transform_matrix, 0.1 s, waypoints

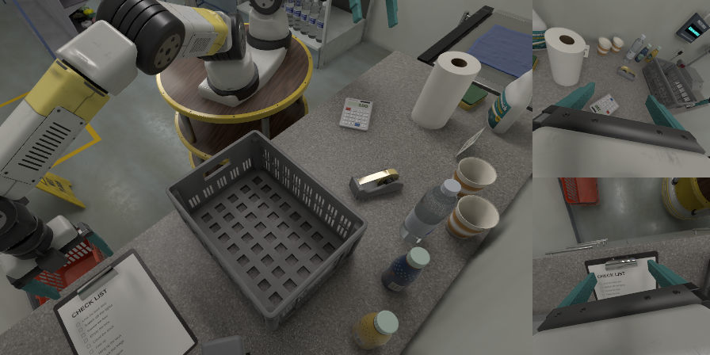R 109 -817 75, 2 -3 -100, 27 96 -2, 110. L 456 27 267, 45 -70 -56, -68 -67 30, 110. Camera 569 -800 677, -29 49 -82, 89 45 -4
right matrix: -0.963 0.270 0.020 0.109 0.269 0.963 -0.025 -0.817 -0.027 -0.019 -0.999 0.075; gripper: 0.110
left matrix: 0.587 -0.676 0.446 0.456 -0.245 -0.673 -0.698 0.027 0.772 0.300 -0.561 0.267; gripper: 0.110

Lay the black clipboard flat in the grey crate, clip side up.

right matrix: -0.939 0.342 0.046 0.108 0.341 0.940 -0.019 -0.820 -0.050 -0.002 -0.999 0.049
left matrix: 0.587 -0.675 0.447 0.457 -0.244 -0.674 -0.697 0.028 0.772 0.300 -0.561 0.266
